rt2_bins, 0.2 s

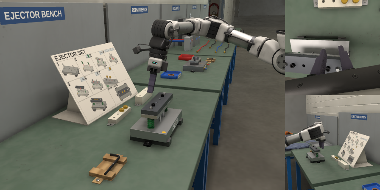R 663 340 138, 12 18 -98, 44 -89 -11, 29. Base. Camera 158 1130 435, 54 -78 -32, -83 -56 -2

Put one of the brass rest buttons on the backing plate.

0 162 126 115 151 93 159 188 128 128 128
